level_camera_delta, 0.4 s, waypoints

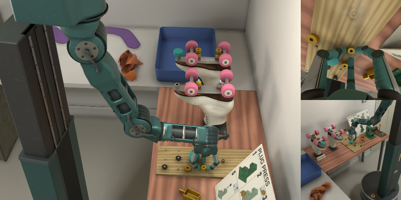R 193 1221 1051, 0 100 0, -8 0 -100, 29, tips 0 -23 153, 20 11 152, -20 11 153. Base. Camera 1261, -1 64 77, 100 2 0

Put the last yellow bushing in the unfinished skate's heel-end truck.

R501514501500501500501t500500500i501500500m499501500 B500500500
